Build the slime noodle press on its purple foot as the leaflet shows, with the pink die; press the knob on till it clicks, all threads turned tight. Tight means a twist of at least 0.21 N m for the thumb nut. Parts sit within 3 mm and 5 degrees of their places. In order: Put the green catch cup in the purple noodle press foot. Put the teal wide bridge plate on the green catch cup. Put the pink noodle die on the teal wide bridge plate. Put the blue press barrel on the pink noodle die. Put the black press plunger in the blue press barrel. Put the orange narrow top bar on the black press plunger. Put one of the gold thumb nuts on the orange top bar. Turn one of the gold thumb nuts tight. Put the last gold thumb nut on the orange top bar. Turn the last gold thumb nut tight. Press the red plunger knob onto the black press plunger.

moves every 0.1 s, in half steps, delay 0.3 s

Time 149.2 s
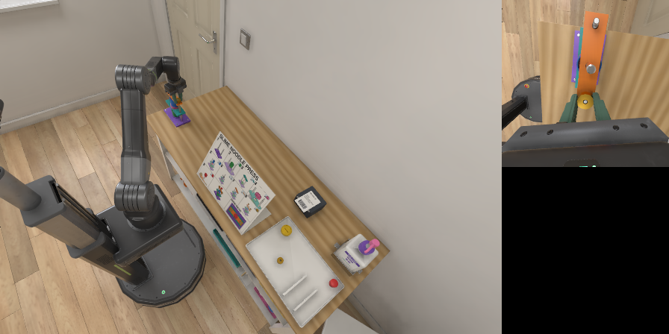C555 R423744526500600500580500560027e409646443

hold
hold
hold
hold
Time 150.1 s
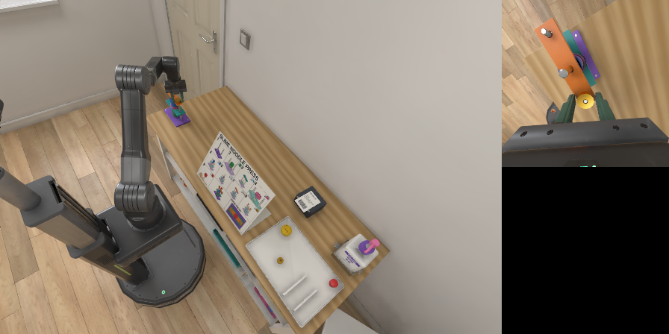C555 R423744526500600500596500528037e409646443

R499498497500388500500
R499498497500388500500
R499498497500388500500
R501498498500388500500
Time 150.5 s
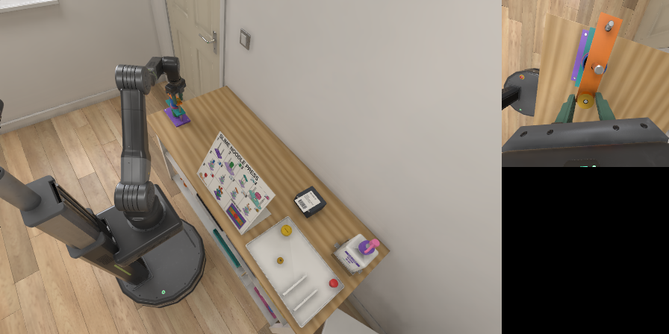C555 R423744526500600500544500590037e409646443

R501498496500390500500
R501498496502390501500
R499496497502388501500
R499496497501388498500
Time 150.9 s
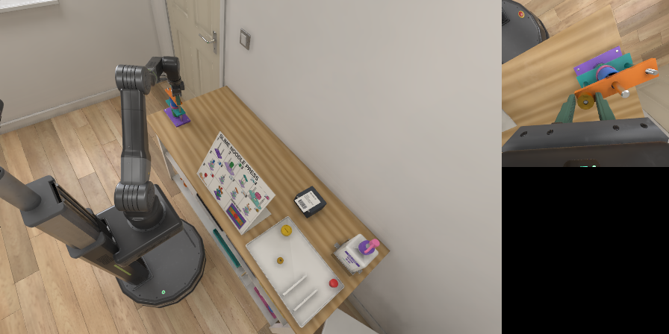C555 R423744526500600500462500592037e409646443

R499498497501388498500
R499498497500388500500
R501498498500388500500
R501498498500390500500
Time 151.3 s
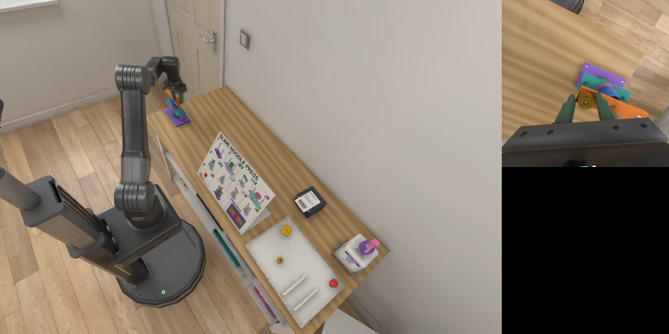C555 R423744526500600500403500523037e409646443

R501498498500390500500
R499498496501388498500
R499498496501388498500
R499498497500388500500
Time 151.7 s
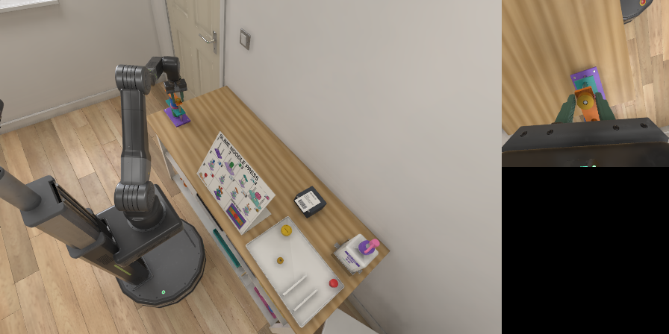C555 R423744526500600500418500442037e409646443

R501498498500388500500
R501498498502388501500
R499498497502390501500
R499498497500390500500
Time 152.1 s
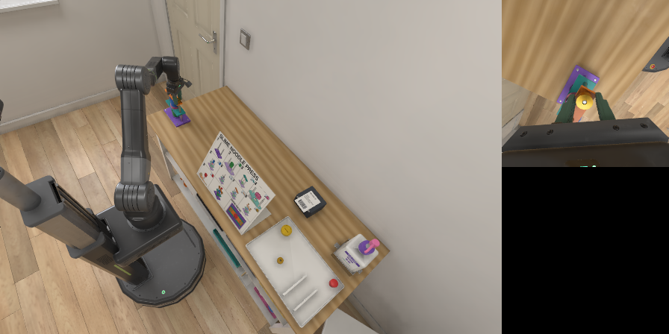C555 R423744526500600500479500402037e409646443

R499498497500388500500
R501498498500396500483
R501498496501436498500
R501498496503478499500
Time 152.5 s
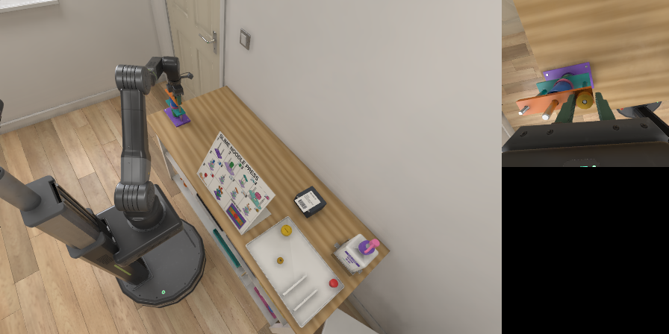C555 R423744526500600500567500426037e409646443

R499496497502496501500
hold
hold
hold
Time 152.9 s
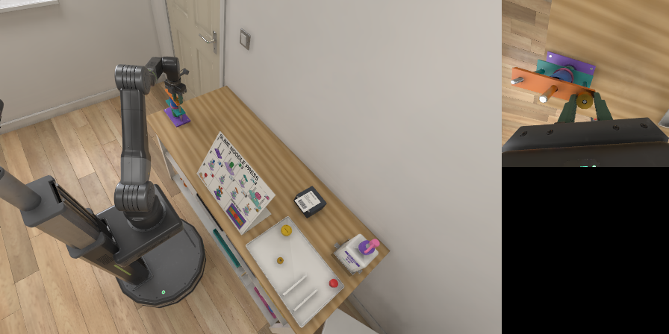C555 R423744526500600501586500448027e409646443

hold
R501498496500548500500
R501498496500594500500
R501498496499610502500
R501498496499614502500
R501498496500614500500
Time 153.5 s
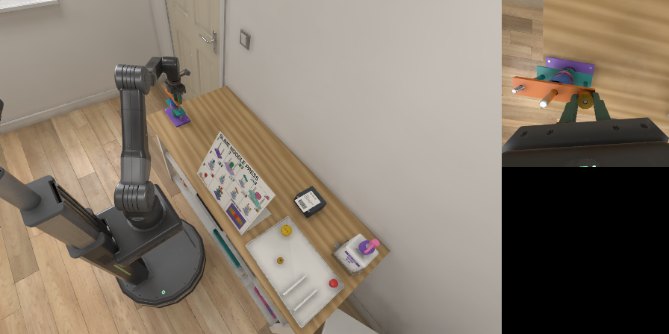C555 R423744526500600500571500429027e409646443

R501498496500614500500
R502498494499614502500
R502498494499612502500
R502498494500612500500
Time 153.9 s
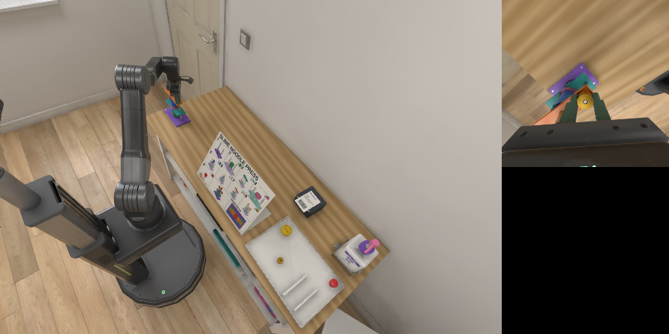C555 R423744526500600500495500400027e409646443

R502498494500614500500
R502498494499614502500
R502498494499614502500
R500498494499614502500
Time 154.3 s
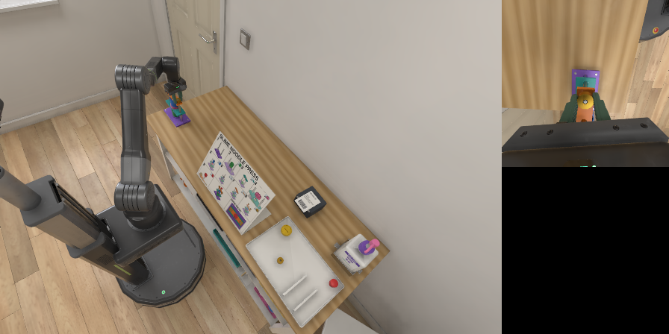C555 R423744527500600500422501438027e409646443

R500498494499614502500
R500498494499612502500
R500498494499612502500
R500498494499614502500
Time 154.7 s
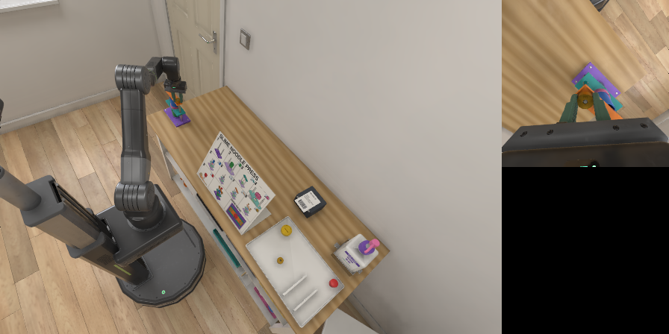C555 R423744527501600501404500528027e409646443

R500498494499614502500
R500498494499614502500
R500498494501614503500
R499498496501614503500
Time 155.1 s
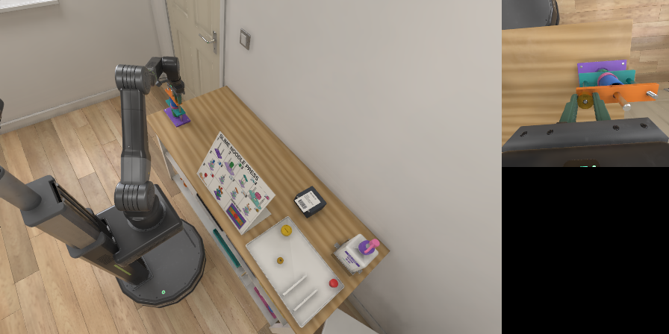C555 R423744527501600500457500590027e409646443

R499498496499612502500
R499498496500612500500
R499498496500614500500
R499498496500614500500
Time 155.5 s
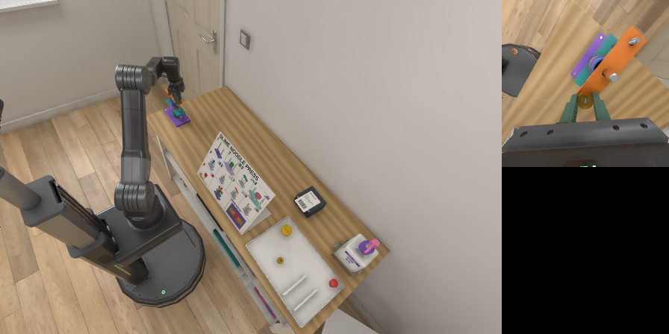C555 R423744526500600500529500596027e409646443

R499498496500604500510
R499498496500564500500
R499496496500524500500
hold
